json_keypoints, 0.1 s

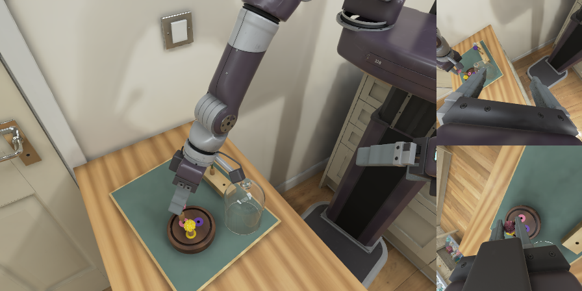R 617 -226 121, 48 -3 -88, -73 -56 -38, 27. L 374 53 300, -20 -65 -73, -69 62 -37, 94. Camera 778 92 651, -46 -53 -71, -75 67 -1
{"right": {"points": [559.6, -222.1, 226.0, 634.6, -212.9, 129.8, 600.4, -239.1, 112.0]}, "left": {"points": [398.0, 131.2, 387.6, 334.8, 88.2, 278.9, 413.7, 17.4, 320.7]}}

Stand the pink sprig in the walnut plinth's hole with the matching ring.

{"right": {"points": [556.5, -224.3, 218.9, 630.6, -215.4, 122.3, 597.9, -240.5, 105.2]}, "left": {"points": [397.8, 131.1, 387.5, 334.6, 88.2, 278.8, 413.5, 17.3, 320.7]}}
